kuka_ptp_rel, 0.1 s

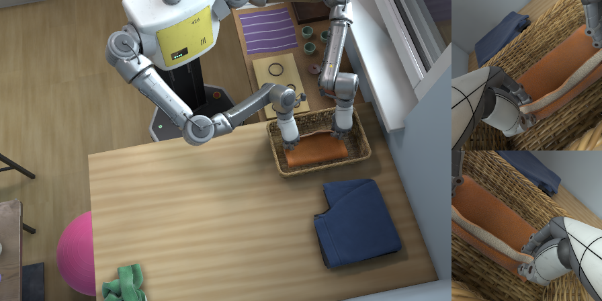R joints 69 1 -81 85 35 -97 113, 575 190 38, -6 4 -100, 96 -28 -7, 3, tips 17 44 134, 25 62 135, 6 64 135, -11 58 131. L joints 55 76 -79 106 64 -34 29, 639 368 41, -7 1 -100, -89 44 7, 3, tips 17 -43 133, 25 -62 135, 6 -62 134, -11 -58 132. Torso joints 713. Base. Camera 1023 -331 1534, -34 17 -92, 52 85 -4

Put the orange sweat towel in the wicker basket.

R: PTP_REL {A1 -0.01, A2 -0.15, A3 -0.05, A4 -0.18, A5 -0.02, A6 0.06, A7 0.02}
R: GRIP(0.0)
L: GRIP(0.5)
